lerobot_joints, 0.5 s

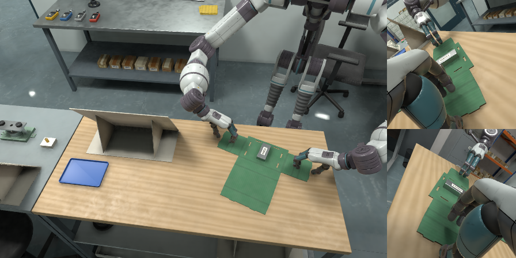R joints 42 40 -32 89 -86 77 111, 630 -191 30, 0 22 -98, 0 98 22, 50, tips 21 23 153, 30 93 155, 6 93 154. L joints 58 51 -62 89 111 -61 -74, 631 199 27, 0 -21 -98, 0 98 -21, 49, tips 21 -24 152, 29 -93 155, 6 -93 154. Torso joints 546. Base. Camera 1416 73 1042, -57 -32 -76, -46 89 -3
{"right_j1.pos": 41.7, "right_j2.pos": 40.0, "right_j3.pos": -32.0, "right_j4.pos": 89.3, "right_j5.pos": -86.5, "right_j6.pos": 76.6, "right_j7.pos": 110.9, "right_grip.pos": 42, "right_thumb_x.pos": 21.4, "right_thumb_y.pos": 22.9, "right_thumb_z.pos": 153.4, "right_index_x.pos": 29.7, "right_index_y.pos": 93.3, "right_index_z.pos": 154.7, "right_middle_x.pos": 6.0, "right_middle_y.pos": 93.2, "right_middle_z.pos": 154.3, "left_j1.pos": 58.4, "left_j2.pos": 51.2, "left_j3.pos": -61.5, "left_j4.pos": 88.6, "left_j5.pos": 111.2, "left_j6.pos": -60.6, "left_j7.pos": -73.8, "left_grip.pos": 41, "left_thumb_x.pos": 21.0, "left_thumb_y.pos": -24.1, "left_thumb_z.pos": 152.3, "left_index_x.pos": 29.3, "left_index_y.pos": -93.1, "left_index_z.pos": 155.0, "left_middle_x.pos": 5.9, "left_middle_y.pos": -93.1, "left_middle_z.pos": 154.0, "t1.pos": 545.8, "forward.pos": 0.0, "left.pos": 0.0, "turn_left.pos": 0.0}

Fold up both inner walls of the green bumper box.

{"right_j1.pos": 42.3, "right_j2.pos": 39.6, "right_j3.pos": -32.3, "right_j4.pos": 89.2, "right_j5.pos": -86.8, "right_j6.pos": 76.6, "right_j7.pos": 111.3, "right_grip.pos": 42, "right_thumb_x.pos": 21.6, "right_thumb_y.pos": 22.5, "right_thumb_z.pos": 153.5, "right_index_x.pos": 29.7, "right_index_y.pos": 92.7, "right_index_z.pos": 153.9, "right_middle_x.pos": 6.0, "right_middle_y.pos": 93.5, "right_middle_z.pos": 154.3, "left_j1.pos": 57.9, "left_j2.pos": 50.8, "left_j3.pos": -61.2, "left_j4.pos": 88.5, "left_j5.pos": 112.0, "left_j6.pos": -60.3, "left_j7.pos": -74.4, "left_grip.pos": 44, "left_thumb_x.pos": 22.0, "left_thumb_y.pos": -19.9, "left_thumb_z.pos": 153.7, "left_index_x.pos": 29.3, "left_index_y.pos": -93.3, "left_index_z.pos": 155.1, "left_middle_x.pos": 5.9, "left_middle_y.pos": -93.3, "left_middle_z.pos": 153.8, "t1.pos": 545.0, "forward.pos": 0.0, "left.pos": 0.0, "turn_left.pos": 0.0}
